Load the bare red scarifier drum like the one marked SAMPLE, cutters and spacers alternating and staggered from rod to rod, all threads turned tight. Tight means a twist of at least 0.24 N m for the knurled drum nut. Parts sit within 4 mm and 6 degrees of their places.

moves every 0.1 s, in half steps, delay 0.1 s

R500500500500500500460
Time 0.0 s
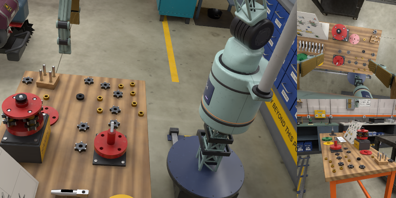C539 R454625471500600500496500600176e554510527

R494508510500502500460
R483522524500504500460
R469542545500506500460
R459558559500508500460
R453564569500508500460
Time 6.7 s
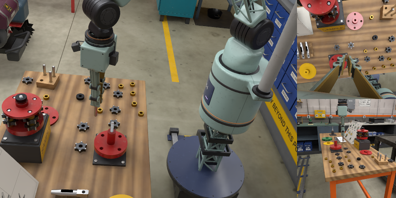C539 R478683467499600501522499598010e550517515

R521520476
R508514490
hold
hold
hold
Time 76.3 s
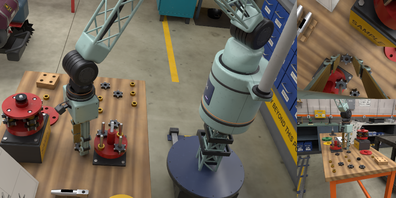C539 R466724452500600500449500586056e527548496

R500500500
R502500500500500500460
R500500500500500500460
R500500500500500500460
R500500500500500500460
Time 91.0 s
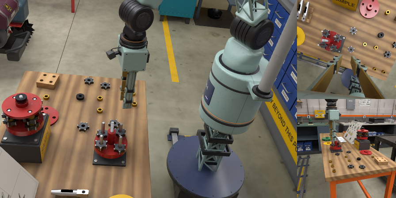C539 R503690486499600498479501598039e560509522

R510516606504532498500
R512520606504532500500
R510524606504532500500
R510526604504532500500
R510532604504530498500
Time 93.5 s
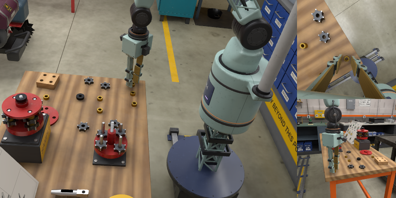C539 R510723558501600500561499579039e529521560

hold
R502498500
R500498502500500500461
R500500500
hold
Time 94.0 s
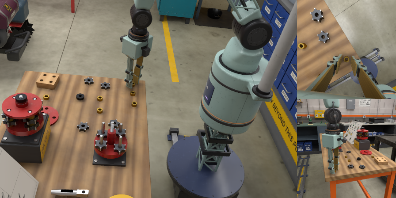C539 R510724559500600500561500579036e527523560

hold
hold
hold
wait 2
R500482490
R497462474
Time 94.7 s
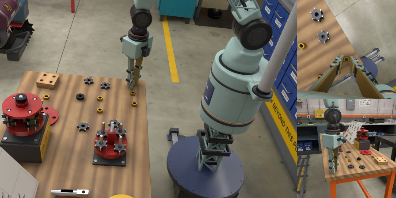C539 R510724558500600500561500579023e527523560

R497446448
R492444428
R494446414
R494448408498500500500
R494452404
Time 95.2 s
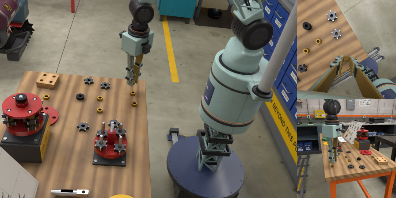C539 R509711544500600502562499579023e541513550

R494456404
R494458404
R494460402
R494460402
R492464400
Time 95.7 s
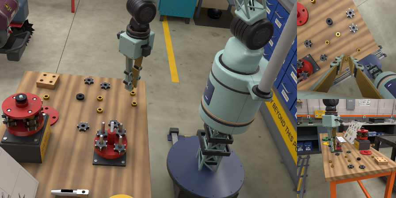C539 R507699518499600502562499579023e554507536

R492466400
R492468400
R494470398
R494472398
R492476398
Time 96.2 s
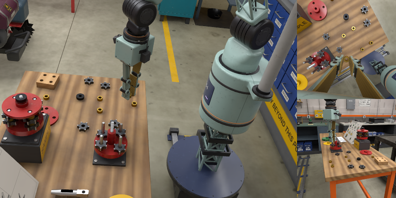C539 R505689491499600502562499579023e561507525

R492480396
R492486394
R492492394
R492502398
R494514406
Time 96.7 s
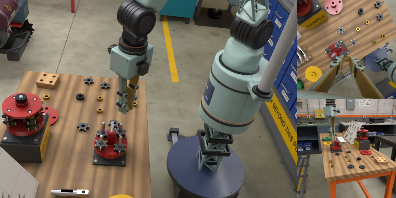C539 R503684464500600502562498579023e563511512

R494528426
R495540448
R497542470
R500532488
R500518498
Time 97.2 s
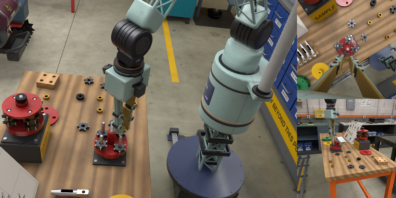C539 R502691446500600502562498579023e559519500

hold
hold
hold
R500516500
R500532500
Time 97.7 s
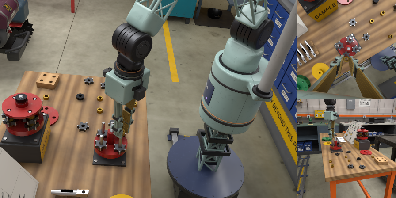C539 R502693446500600500562500579023e558520499

R500542498
R500542500
R500544500
R500542500
R500534500
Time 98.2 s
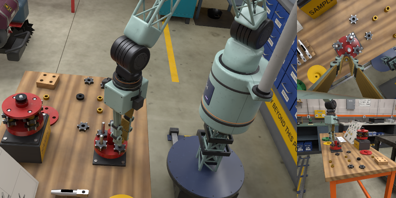C539 R502704446500600501562499579023e554526495

R500526500
R500514500
hold
hold
R500502500500500500510
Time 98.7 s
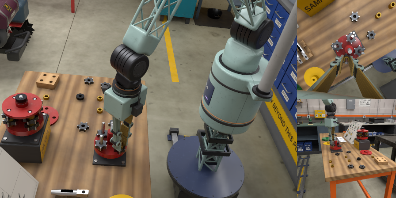C539 R502709446500600500562500579023e551529493

R500502500500500500509
hold
hold
hold
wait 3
R500476502
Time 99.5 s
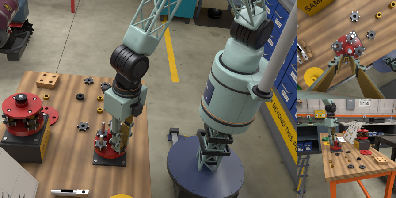C539 R502710446500600500562500579033e551529492

R498448504
R496418510
R492406518
R487408534
R479422550
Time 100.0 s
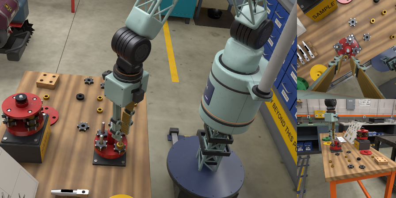C539 R501694448499600500562501579033e558520500

R471450567
R468474579502500498503
R464504589
R460526595502500498505
R460544593
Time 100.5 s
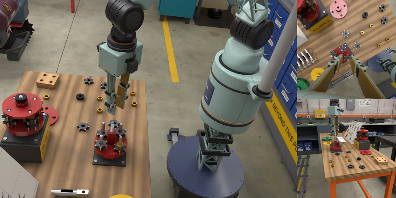C539 R493683466500600499561501579036e558512515

R464554589
R466562585
R468564581
R470570577
R469574571
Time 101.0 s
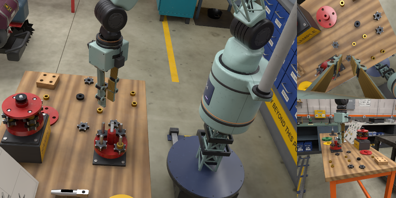C539 R484697490501600499561500579038e544518524

R475574563
R479568550
R487552532
R492536516
R498516506
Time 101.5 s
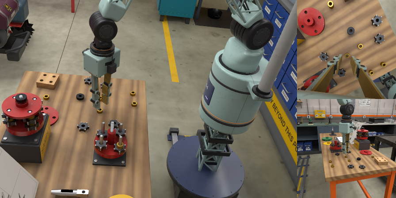C539 R477715505502600499561500579038e530528528

hold
hold
hold
R500516500
R498532500
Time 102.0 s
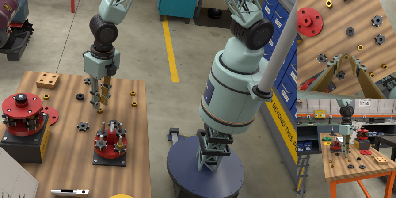C539 R477717506500600500561500579038e529529527

R498536500
R500526500
R500512500
R500506500
hold
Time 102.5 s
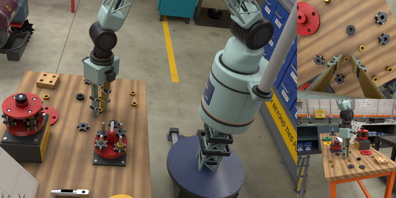C539 R477724506501600500561500579038e524533526

R500500500500500502462
hold
hold
hold
hold
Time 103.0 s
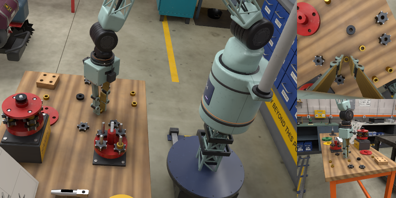C539 R477724506500600500561500579024e524533525

hold
hold
hold
R502478494
R504456484
R507436462
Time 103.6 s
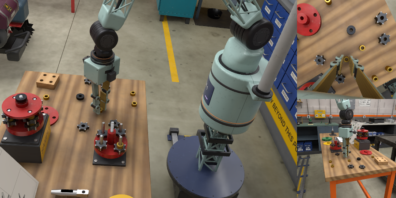C539 R477721505500600500561500579023e526532526

R509430442
R512426428
R512430422500500498500
R512438418
R514442416
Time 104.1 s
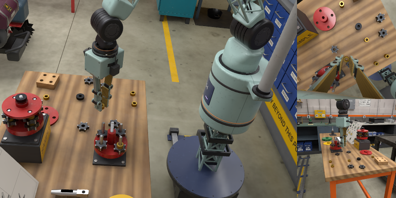C539 R480703488499600501562500579023e539522521

R516448412
R516456412
R512470420
R509488436
R507508458
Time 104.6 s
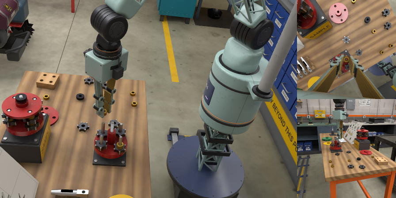C539 R484691466500600502562499579023e549519512

R504518478
R502512492
hold
R500500500
hold
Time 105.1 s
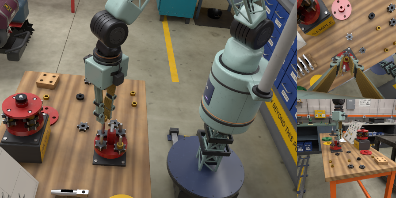C539 R485693461500600500562500579023e549521508

hold
hold
R500516500
R500532502
R500542500
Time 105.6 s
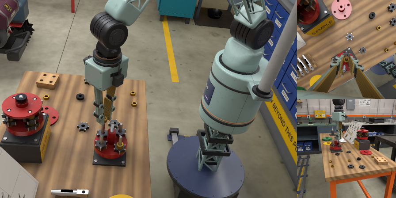C539 R485695461500600500562500579023e548522508

R500542500
R500540500
R500542500
R500534500
R500526500
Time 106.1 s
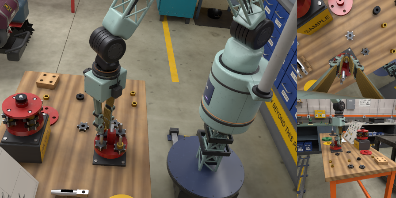C539 R485707461500600500562499579023e543528504

R502514500
hold
hold
hold
R500502500500500500510
R500502500500500500509
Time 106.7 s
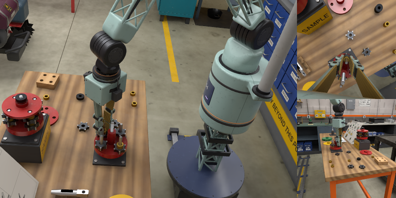C539 R485709461500600500562500579023e541530503

hold
hold
hold
hold
hold
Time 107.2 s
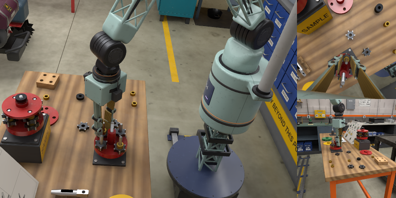C539 R485710461500600500562500579034e541530503

hold
hold
R500476502
R498452504
R496430514500496500500
R493428526500494500500
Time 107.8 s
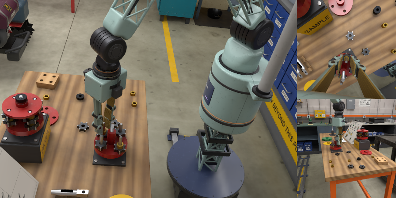C539 R485705462500600500562500579033e543527505

R485436552500492498500
R480450574500490498500
R472472591502490498500
R472486599502490500507
R470500603502488500500
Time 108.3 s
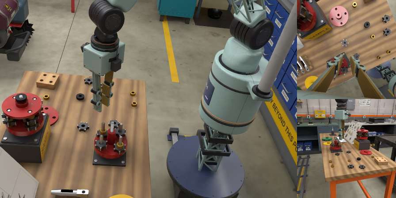C539 R480690477500600499555501583033e548517519

R472508605502490500512
R470514603504490500500
R472520601504490500507
R472526601504490500500
R472530601504492500505
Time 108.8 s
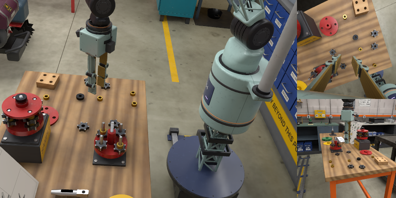C539 R472692504500600498546501589050e542516534

R472532599504492502500
R472534597504490502500
R474538597504490502500
R472542595504492502500
R474546593502490502500
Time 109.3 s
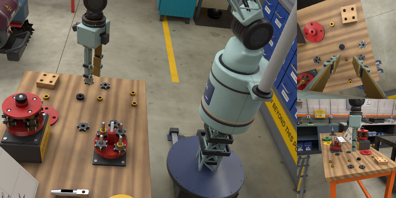C539 R465701531501600499538501593055e532520548

R476548591502490502500
R478552580504492502500
R483546562504492502500
R489540540504492502500
R492530522
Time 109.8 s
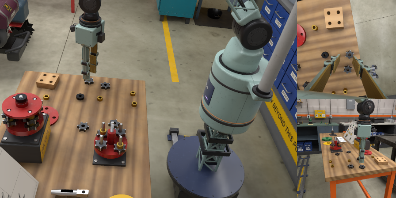C539 R459713553501600498530501596055e521528560

R498516506504498502500
hold
R500500500
hold
R500502500
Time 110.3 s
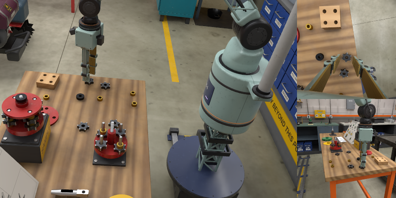C539 R458717556500600500527500596055e518531561

R500514500
R500530500
R500534500
R500526500
R500512500
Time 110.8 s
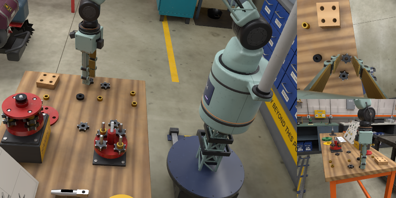C539 R458722556500600500527500596055e515534561

R500504500
hold
R500500500500500500460
R500500500500500500460
R500500500500500500460
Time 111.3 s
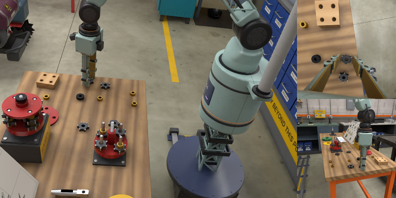C539 R458724556500600500527500596055e514536561

hold
R500500500500500500460
R500500500500500500490
R500500500500500500490
R500500500500500500490
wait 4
R504482490500502500500
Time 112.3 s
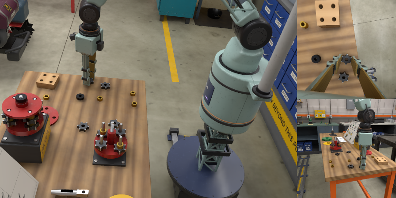C539 R458724556500600500527500596042e514536561

R507464474
R515448448500504500500
R518448428500506500500
R522450414500506498500
R526454409498506498500
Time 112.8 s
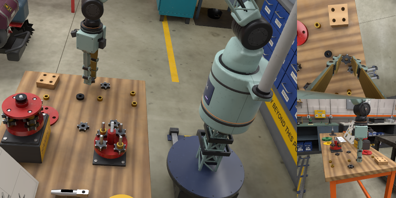C539 R462713544499600501531500595042e521529554

R524460407498504498500
R526462407498504498500
R524464403498506498500
R526464403496506498500
R526466403496504498500
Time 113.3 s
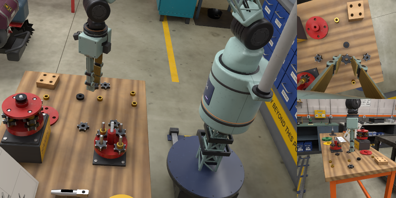C539 R469703518499600502536499593042e532522539

R526468403496504498500
R528470403498506498500
R526474403
R526474401496504498500
R526476401496506498500
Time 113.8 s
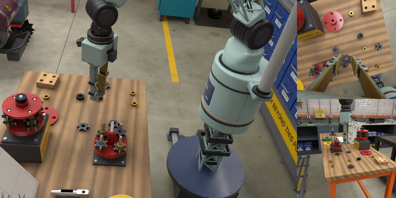C539 R476694492499600502540499592042e542518526

R528480399496506498500
R526486401496506500500
R524494411498506500500
R520500424496504498500
R513512448496504498500
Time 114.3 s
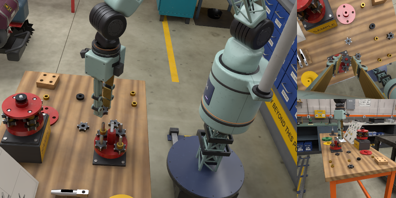C539 R483690467499600502545499589042e549519513

R507516472
R504512488496502500500
hold
hold
hold
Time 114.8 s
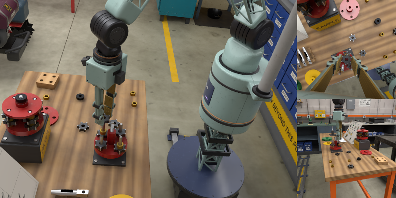C539 R485693461500600500547500588042e549521508

R498516500
R498534500
R498546500
R500544500
R500538500
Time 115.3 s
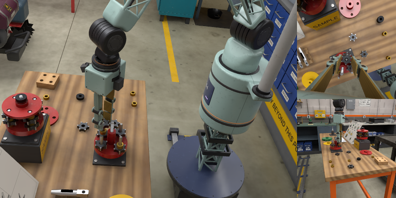C539 R484700461501600500547500588042e545525506

R500530500
R500516500
hold
hold
R500502500500500500510
R500502500500500500509
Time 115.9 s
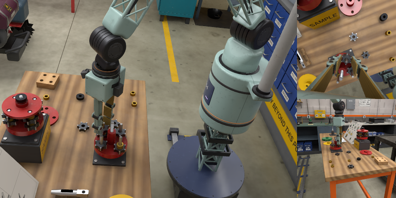C539 R484706461500600500547500588042e543528504

hold
hold
hold
hold
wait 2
R500478502
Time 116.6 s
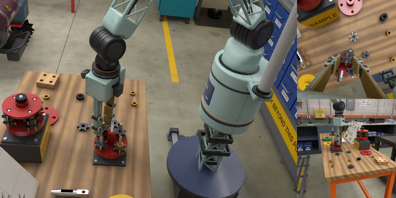C539 R484706461500600500547500588051e543528504

R500456504
R500444518500498500500
R497448536500496500500
R495458564500496500500
R496472586500496498500
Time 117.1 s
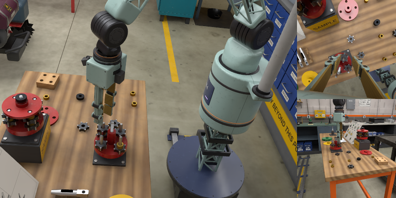C539 R484694467499600500545501589051e547521510

R492488598502496498500
R492500606502496498503
R492508606502494500503
R492516606
R494522604504496500500
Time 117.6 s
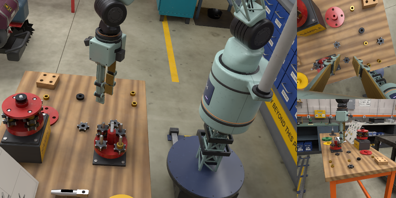C539 R482693494500600498541502591054e547515526

R494524602504496500500
R492528602504496500500
R492530600504496500500
R494534600504496500500
R494538598504496500500
